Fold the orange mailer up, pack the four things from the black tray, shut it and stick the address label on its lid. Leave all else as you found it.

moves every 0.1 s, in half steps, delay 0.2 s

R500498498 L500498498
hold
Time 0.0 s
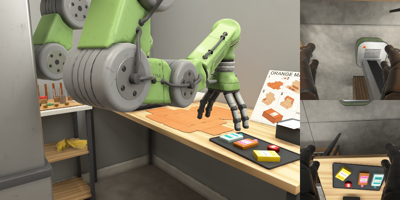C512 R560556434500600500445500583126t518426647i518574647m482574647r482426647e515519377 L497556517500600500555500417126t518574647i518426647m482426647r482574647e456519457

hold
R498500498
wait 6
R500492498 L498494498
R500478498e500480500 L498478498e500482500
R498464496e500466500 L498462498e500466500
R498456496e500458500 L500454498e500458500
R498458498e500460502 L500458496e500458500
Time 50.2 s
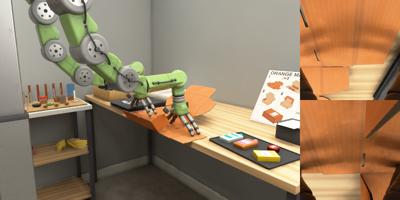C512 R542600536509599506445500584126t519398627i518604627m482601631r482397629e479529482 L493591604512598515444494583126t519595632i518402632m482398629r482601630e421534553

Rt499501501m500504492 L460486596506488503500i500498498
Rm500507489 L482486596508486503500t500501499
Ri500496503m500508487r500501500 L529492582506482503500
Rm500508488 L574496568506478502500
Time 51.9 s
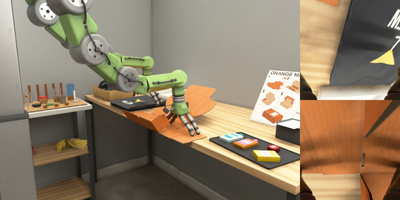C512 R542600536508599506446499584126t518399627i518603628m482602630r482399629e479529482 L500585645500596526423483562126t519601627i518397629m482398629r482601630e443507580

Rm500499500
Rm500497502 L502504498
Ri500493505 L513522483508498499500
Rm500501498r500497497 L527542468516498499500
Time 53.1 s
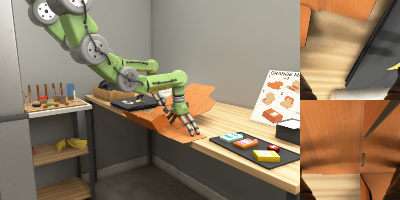C512 R541600536508599506446499584126t518398627i518603628m482601630r482398629e479529482 L506588631500596527423483562126t519601627i518398629m482398629r482601630e444513571

Ri500492505m500501498r500496497 L447506466497512506500
Rm500497502 L451504464496514504500
Rt499504502m500497502r500498498 L473500462498520502500
Rm500499500r500502502 L501494460500526502500
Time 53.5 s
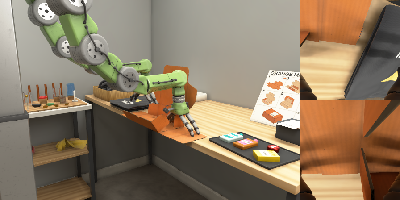C512 R542600536508599506446499584126t518399627i518603628m482606626r482397628e479529482 L494589624497598521428484567126t519601627i518397628m482398629r482601630e434523566

Rm500501497r500503502 L520490456500526502500
Ri500493505m500502497 L530490451498520502500
Rm500502496 L532492447498512502500
Rt499504503m500502495 L530496445i500499498
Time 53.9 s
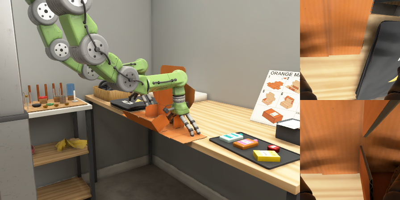C512 R541600536508599506446499584126t518399627i518602629m482601631r482396627e479529482 L492588615500598521440483578126t519601627i518399630m482398629r482601630e429528559

Rm500502494 L537502457i500500499m500492494
Rm500504492 L544508476500500500500m500493495
Rm500506489 L548514496i500497498m500495496
Rm500508487 L545516510
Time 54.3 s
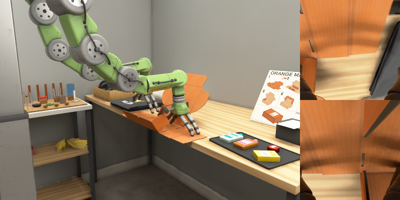C512 R541600536508599506446499584126t518399627i518602628m482601630r482398629e479529482 L499587605500598521444483581126t519601627i518400630m482400630r482601630e431527556

Rm500503495 L529510512m500500499
Rt500505503m500498500r500499499 L510504503m500500499
Rm500497502 Lm500499497
Rm500499500 Lm500499496
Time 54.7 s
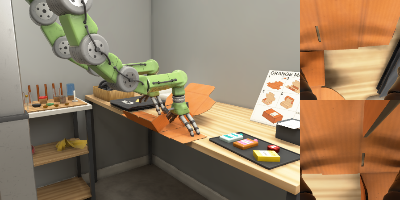C512 R542600536508599506446499584126t518398627i518603628m482606626r482398629e479529482 L508589605500598520445483582126t519601627i518397628m482397629r482601630e439522558

Rm500501498 Lm500499495
Rm500501497 Lm500498494
Ri500492506m500501496r500498499 L500504502m500496491
Rm500501496 L500504504m500494489
Rt499505503m500501495 Lm500492487
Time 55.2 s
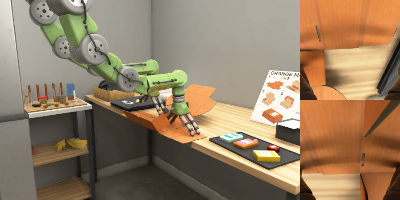C512 R542600536508599506445499584126t519399627i518603628m482601630r482398629e479529482 L508589605501598520445483582126t519601627i518397628m482398630r482601630e439523558

Rm500503493r500501501 Lm500492486
Rm500505490r500502501 Lm500492486
Ri500491506m500507488 Lm500494488
Rm500507488 Lm500496490
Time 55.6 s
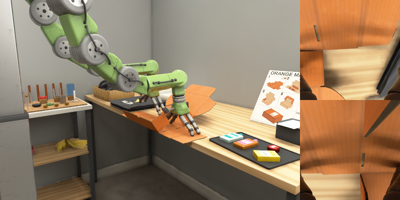C512 R542600536508599506445499584126t519399627i518603628m482601630r482396628e479529482 L507590605501598520444483581126t519601627i518397628m482392624r482601630e439522558

Rm500501498 Lm500497492
Rm500497502 L498500498m500498492
Rm500497502 L472494496m500498493
Rm500499500 L439486495m500498493
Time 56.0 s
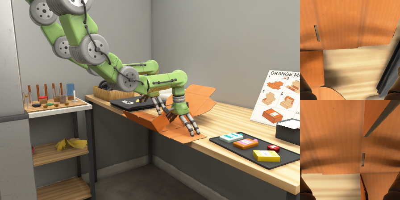C512 R542600536508599506445499584126t519399627i518603628m482606626r482398629e479529482 L507590605501598521445483581126t519601627i518397628m482388619r482601630e439522558

Rm500501498 L424488508m500498493
Ri500491506m500501497 L424498528500504500500m500504502
Rm500501496 L428510552500512502500m500508508e452526506
Ri500491506m500501495e494504495 L428518570500520502500m500509508e459526515
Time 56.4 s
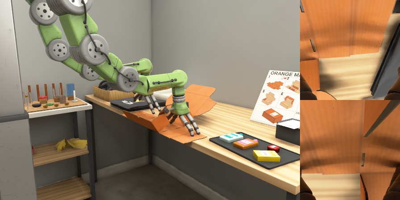C512 R542600536508599506445499584126t519399627i518602628m482601631r482398629e479529482 L497587606501598521445483582126t519601627i518397628m482388618r482601630e429528555

Rt499505504m500502494 L419516567500524502500m500505504
Rm500504491 L412506549500526500500
Rm500506489 L410504509500526500500
Rm500508487 L415500471502522502500
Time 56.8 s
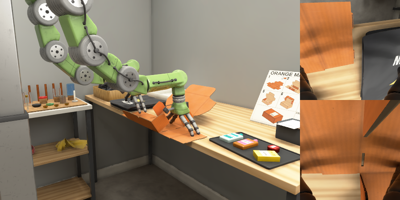C512 R542600536508599506446499584126t519399627i518602628m482601630r482398629e479529482 L480590619504598520456484588126t519601627i518397628m482400631r482601630e418534557

Rm500503496r500499500 L419500446502518502500
Rt499506504m500498501 L429502438500518502500
Rm500497502 L461502435500512502500
Rm500499500r500501500 L499502436500506502500
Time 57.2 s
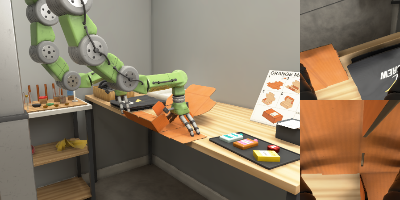C512 R541600536508599506446499584126t518398627i518602629m482606626r482397628e479529482 L460590615508598520472483595126t519601627i518397628m482402633r482601630e403539548

Rm500501498r500501500 L533502457498500502500
Ri500492506m500502497r500501500 L553502486498492500500
Rt499507504m500502496 L559500513498488500500m500495494
Rm500502495 L559500529498484500500m500495493
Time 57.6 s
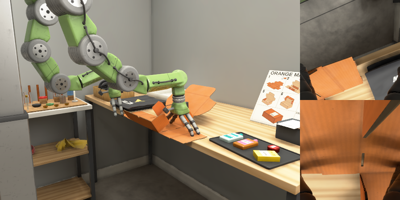C512 R541600536508599506446499584126t518398627i518602629m482601631r482397628e479529482 L458590603508598520478483596126t519601627i518397628m482402633r482601630e397541540

Rm500502494 L554498526500476500500m500495492
Rt500506504m500504492 L547496510500468500500m500495492
Rm500506489 L535494481500464500500m500495491
Rm500508487 L526492452500464500500m500493488
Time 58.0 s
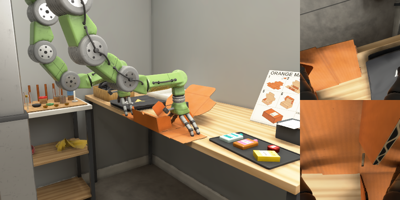C512 R542600536508599506446499584126t518399627i518603628m482601630r482398629e479529482 L470590607506598520466483593126t519601627i518397628m482400632r482601630e407538547

Rm500504493 L532492445500476500500m500491486
Rm500499500 L544494452m500490484
Rm500497502 L538500453500498500500m500496493
Ri500490507m500498501r500499499 L520504448i500497497m500503502
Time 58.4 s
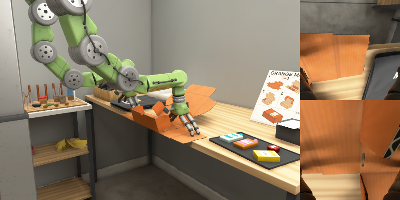C512 R542600536508599506446499584126t518399627i518603628m482606626r482398629e479529482 L476588599501598521445483582126t519601627i518399630m482396628r482601630e411536547

L494506450i500497497m500505504
Rm500501497 L476508458i500497497m500503502
Rm500501497 L478506476m500500499
Rm500501496 Li500497497m500498497
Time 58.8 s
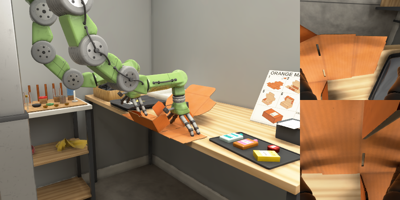C512 R542600536508599506445499584126t519399627i518603628m482601630r482398629e479529482 L480588589501598521444483581126t519601627i518399629m482398629r482601630e411536543

Rm500501495
Rm500503493
R496524496t500506505i500491506m500500496r500502501 L504504502i500496497
R496512496i500492505m500496501r500506503 L525508506496502498500
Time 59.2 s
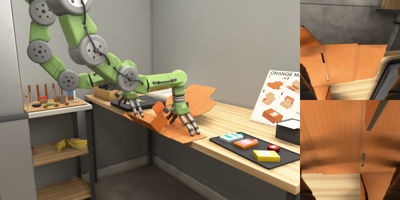C512 R542600536508599506446499584126t518399627i518603628m482601630r482398629e479529482 L477589586501598521444483581126t519601627i518399629m482402633r482601630e407537542

R496498496i500493505m500495502r500506504 L547512512492502497500
R498484496t500505504i500494504r500506503 L560512517490502495500
R500474500t500504503i500494503m500498500r500506503 L560512517489502493500
R500464504498500500500t500506505i500495503m500495503r500505504 L555510514491502493500i500502501
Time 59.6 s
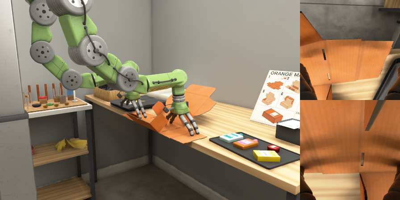C512 R541599536508600506445499584126t518401629i518599631m482597633r482403632e479529482 L482591587502598518444486582126t519601627i518395626m482402633r482601630e412536544

R498464506498500504500i500495503m500495503r500506504 L553510512491500493500i500503502
R501464508496500504500t500505504i500495504m500495504r500505504 L551510514491500493500
R503466510497500506500t500505504m500496503r500507505 L549514514492502495500
R503468512497500506500t500504504i500494504m500494504 L535522509
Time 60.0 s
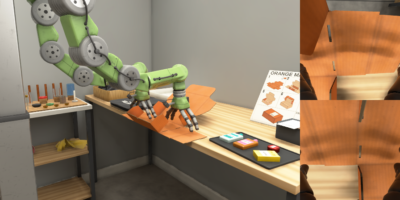C512 R542593537507600505445499584126t518408634i518593635m482593635r482409636e479528482 L496594590506599510445495583126t519601627i518398629m482402633r482601630e423533550

R505468512497500506500t500504504i500493505m500493505r500506504 L514526505498500496500
R503466512497500506500t500506504i500493504m500493504r500506504 L502526500
R501466510496500504500t500507504i500494504m500494504r500506504 L498524498
R498478506496500502500t500506503i500494503m500494503r500506503 L494518497m500496495
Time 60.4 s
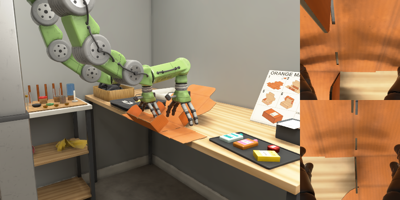C512 R543586540502600503445499584126t518413639i518586639m482587639r482416641e483523486 L504599593508600505445500584126t519601627i518399630m482402633r482601630e430530554

R500494502t500504502i500495503m500496503r500507503 L494518497i500499499m500496494
Rt500503502i500495503m500495503r500507502 Lm500496493r500502498
Rt500503502r500504502 Lm500496493
Rt500503502i500496503m500494503r500505501 Lm500496491r500503498
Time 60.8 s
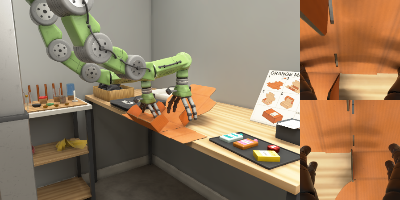C512 R543581541500600500445500584126t518420643i518579643m482580643r482424645e486519489 L504600593510599505445501584126t518601627i518398629m482400632r482601630e430530555

Rt500504502i500495501m500495502r500506500 Lm500494489
Rt500504502i500494501m500495501r500505500 Lm500492487
Rt500505501i500495500m500495500r500504499 Lm500496493r500499500
Rt500505500i500495500m500495500r500505500 Lm500501499r500499501
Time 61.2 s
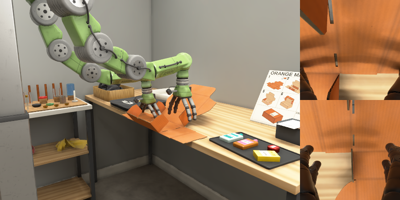C512 R543581541500600500445500584126t518424646i518574646m482574646r482431647e486519489 L504600593509599505445501584126t518601627i518398628m482398630r482604628e430529555

Rt500505500i500495500m500495500r500505500 Lm500503502r500499501
Rt500504500i500495500m500495500r500505500
Rt500504500i500496500m500495500r500505500 Lm500499498
Rt500504500i500496500m500496500r500505500 Lm500498497
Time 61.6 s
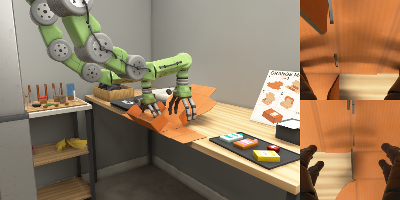C512 R543581541500600500445500584120t518430647i518567647m482567647r482437647e486519489 L504600593509599505445501584126t518601627i518398628m482399630r482603628e430529555

Rt500504500i500496500m500496500r500505500 Lm500498496
Rt500504500i500496500m500496500r500505500 Lm500498495
Rt500504500i500496500m500496500r500505500 Lm500498494
Rt500504500i500496500m500495500r500505500 Lm500497492
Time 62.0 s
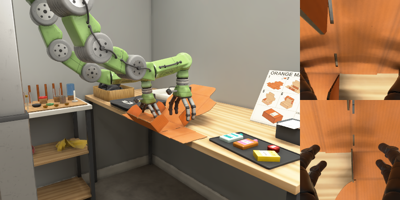C512 R543581541500600500445500584110t518436647i518561647m482562647r482443646e486519489 L504600593509599505445501584126t518601627i518398628m482399631r482603628e430529555

Rt500504500i500496500m500495500r500505500 Lm500494490
Rt500504500i500496500m500495500r500505500 Lm500492487
Rt500504500i500495500m500495500r500505500 Lm500496494
Rt500504500i500495500m500495500r500505500 Lm500501499
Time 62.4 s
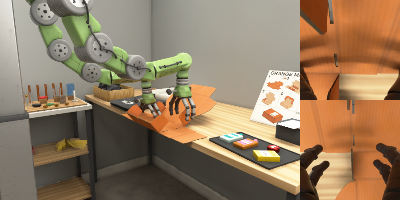C512 R543581541500600500445500584100t518441647i518557647m482556647r482449646e486519489 L504600593509599505445501584126t518601627i518398628m482398630r482603628e430529555

Rt500504500i500495500m500495500r500505500 Lm500503502
Rt500504500i500495500m500495500r500505500
Rt500504500i500495500m500495500r500505500 Lm500499498
Rt500504500i500495500m500495500r500505500 Lm500498497
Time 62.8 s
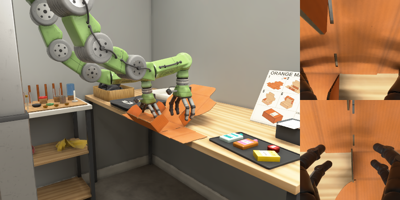C512 R543581541500600500445500584089t518446647i518551647m482550647r482454646e486519489 L504600593509599505445501584126t518601627i518398628m482399630r482603628e430529555

Rt500504500i500495500m500495500r500505500 Lm500498496
Rt500505500i500495500m500495500r500505500 Lm500498495
Rt500505500i500495500m500495500r500505500 Lm500498494
Rt500504500i500495500m500495500r500505500 Lm500497493
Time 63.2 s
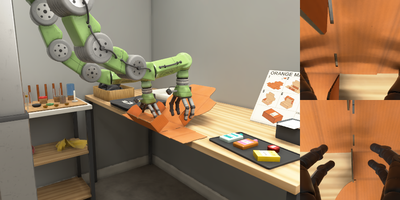C512 R543581541500600500445500584078t518451647i518545647m482545647r482460646e486519489 L504600593509599505445501584126t518601627i518398628m482399631r482603628e430529555

Rt500504500i500495500m500495500r500505500 Lm500495490
Rt500505500i500495500m500495500r500505500 Lm500493488
Rt500505500i500495500m500495500r500505500 Lm500495492
Rt500505500i500495500m500495500r500505500 Lm500500499
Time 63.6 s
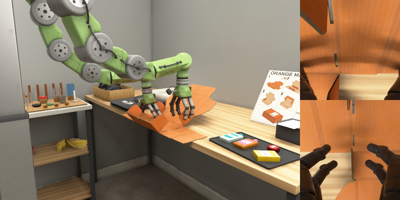C512 R543581541500600500445500584067t518457647i518540647m482539647r482466646e486519489 L504600593509599505445501584126t518601627i518398628m482398630r482603628e430529555

R500500500t500505500i500495500m500495500r500505500 Lt500499501m500502501
Rt500505500i500495500m500495500r500505500 Lm500501501
Rt500505500i500495500m500495500r500505500 Lm500499498
Rt500505500i500495500m500495500r500505500 Lm500499497
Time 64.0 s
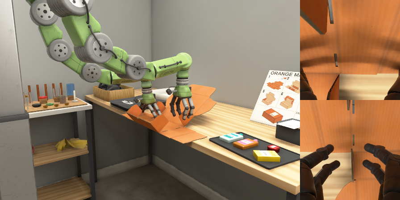C512 R543581541500600500445500584055t518463647i518534647m482533647r482472646e486519489 L504600593509599505445501584126t518601627i518398628m482398630r482603628e430529555

Rt500505500i500495500m500495500r500505500 Lm500499497
Rt500505500i500495500m500495500r500505500 Lm500498496
Rt500505500i500495500m500495500r500505500 Lm500498495
Rt500505500i500495500m500495500r500505500 Lm500497493
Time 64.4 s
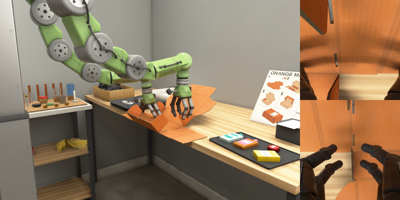C512 R543581541500600500445500584043t518469647i518528647m482528647r482477646e486519489 L504600593509599505445501584126t518601627i518398628m482399631r482603628e430529555

Rt500505500i500495500m500495500r500505500 Lm500495491
Rt500505500i500495500m500495500r500505500 Lm500493488
Rt500505500i500495500m500495500r500505500 Lm500494491
Rt500505500i500495500m500495500r500505500 Lm500499498
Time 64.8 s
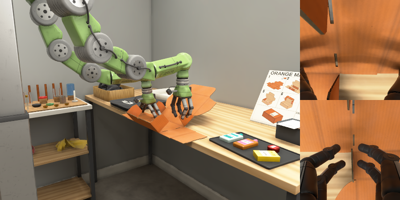C512 R543581541500600500445500584031t518476647i518523647m482522647r482483646e486519489 L504600593509599505445501584126t518601627i518398628m482398630r482603628e430529555

Rt500505500i500495500m500495500r500505500 Lm500502501
Rt500505500i500495500m500495500r500505500 Lm500502501
Rt500505500i500495500m500495500r500505500
Rt500505500i500495500m500495500r500505500 Lm500498497
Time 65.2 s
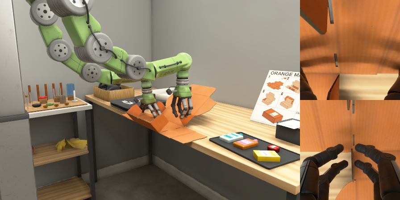C512 R543581541500600500445500584019t518482647i518517647m482516647r482489647e486519489 L504600593509599505445501584126t518601627i518398628m482398630r482603628e430529555

Rt500505500i500495500m500495500r500504500 Lm500498496
Rt500505500i500494500m500494500r500503500 Lm500498495
Rt500505500i500494500m500499500r500501500 Lm500498495
R500500500t500505500i500495500m500500499 Lm500497493
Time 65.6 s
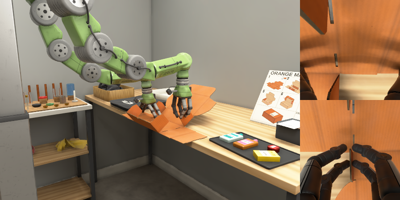C512 R543581541500600500445500584007t518488647i518511647m482511647r482494647e486519489 L504600593509599505445501584126t518601627i518398628m482399631r482603628e430529555

Rt500503499i500495498m500493497r500507497 Lm500495491
Rt500512493i500481489m500477489r500522488 Lm500493488
Rt500521487i500469479m500465479r500534478 Lm500494491
Rt500523484i500466474m500461473r500538471 Lm500499498
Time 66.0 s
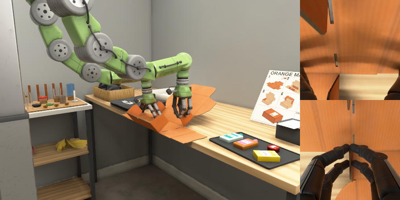C512 R543581541500600500445500584000t518494647i518506647m482510647r482494647e486519489 L504600593509599505445501584126t518601627i518398628m482398630r482603628e430529555

Ri500467476r500538472 Lm500502501
Lt500498501i500499500m500502501
Rm500463474
Rt500522487i500468478m500464476r500536474 Lm500498497
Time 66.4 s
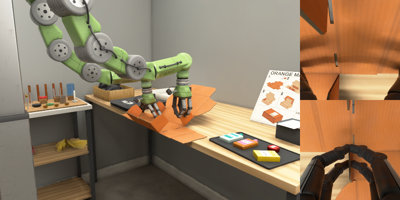C512 R543581541500600500445500584000t519496645i518504645m482507646r482495647e486519489 L504600593509599505445501584126t518601627i518398628m482398630r482603628e430529555

Rt500516491i500476485m500472483r500529482 Li500502502m500498497
Rm500472484 Lt500499501i500503502m500499496
R500496498 Lm500499495
Li500504502m500498494
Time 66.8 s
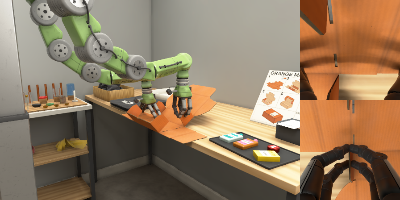C512 R543581541500600500445500584000t519494645i518504645m482508646r482495647e486519489 L504600593509599506445500584126t518601627i518395627m482399630r482603629e430530555

Li500504503m500496492
Rt500519489i500472482m500468480r500532479 Li500504503m500494489
Rt499521487i500469479m500465477r500535476 L494516497m500492487
Rt499511494i500479487m500464475r500536474 Lm500497494
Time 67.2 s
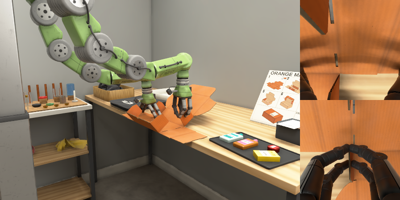C512 R543581541500600500445500584000t519494645i518504645m482508646r482495647e486519489 L504600593509599505445501584126t518601627i518397628m482398629r482603628e430530554

Rt500485501i500507499 Li500504503m500502501
Rt500480504 Lm500503503
Rt500475506i500509501 Li500505503m500502501
Rt500475503i500511502 Lm500500498
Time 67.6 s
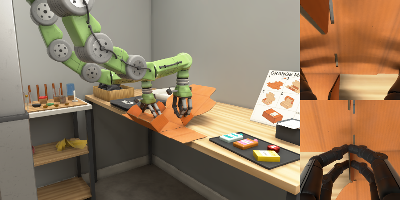C512 R543581541500600500445500584000t518488645i518504644m482507646r482495647e486519489 L504600593509599505445501584126t518601627i518397628m482397629r482603628e430529555

Rt500474501i500511502 Lm500499498
Rt500474499i500511502 Lt500498502m500499497
R498496500500500500500t500476497i500511502 Lm500499495
Rt500483497i500511501 Lm500499494
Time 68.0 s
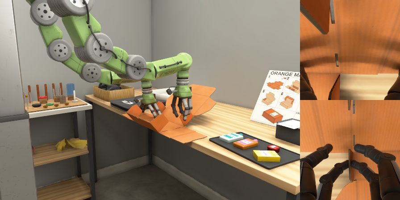C512 R543581541500600500445500584047t518455650i518517646m482507646r482495647e486519489 L504600593509599505445501584126t518602627i518398629m482399631r482603628e430529555

R500498500 Lt500497502m500496492
Lm500494489r500499500
Lt500496502m500492487
Lm500497494
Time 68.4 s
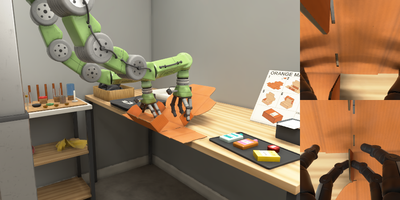C512 R543581541500600500445499584079t518434647i518529647m482507646r482495647e486519489 L504600593509599505445501584126t518602627i518398629m482399630r482603628e430529555

Lm500501500
R490500497 Lt500497502m500503502
R477504492 Lm500501500
R469510490 Lr500502498
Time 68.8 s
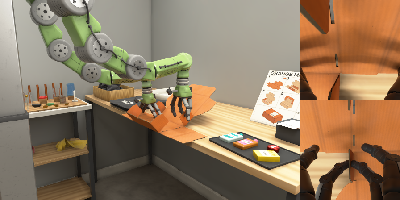C512 R543581541500600500445499584080t518434647i518530647m482507646r482495647e486519489 L504600593509599505445501584126t518601627i518398628m482398630r482601629e430529555

R467514493 Lm500498496
R466518497 Lm500498496
R468520501 Lm500498495
R470524502 Lm500498494r500503498
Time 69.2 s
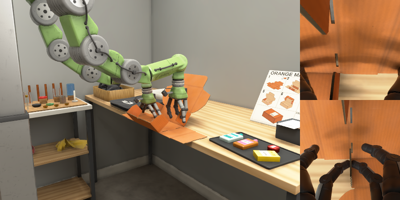C512 R537583539501600501445500584080t518434647i518530647m482507646r482495646e481523486 L504600593509599505445501584126t518601627i518398628m482400631r482601629e430529555

R470526504 Lm500496491
R470530504 Lm500494489r500502498
R474530506 L494514498m500492487r500499500
R480526504 L494480497m500498496r500499501
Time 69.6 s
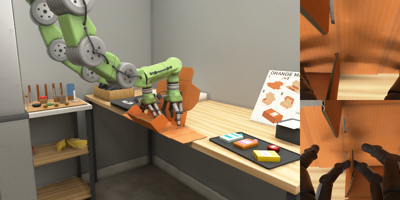C512 R531587540501600501446500584080t518434647i518530647m482508646r482495646e477526485 L504600593509599505445501584126t518601627i518398628m482398630r482604627e430529555

R488518501i500505499 L492436495m500501500
L478414482502504504500t501500500i500499499m500503501
Ri500504500 L457420459501510508500t500502499i500495497
R494512497 L441434445501512512500m500498498e465510471
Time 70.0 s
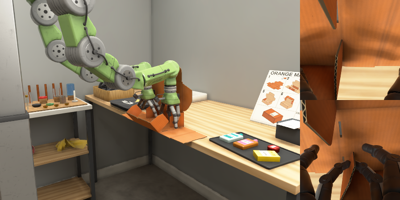C512 R529590541501600501446500584082t518434647i518532647m482507646r482495646e475528484 L503591592509599505445501584126t518598629i518403632m482398630r482603628e429529554

L433444437501514514500t500502499r500499500
L426458436499514514500
L423470436499510512500
L419490436499506510500
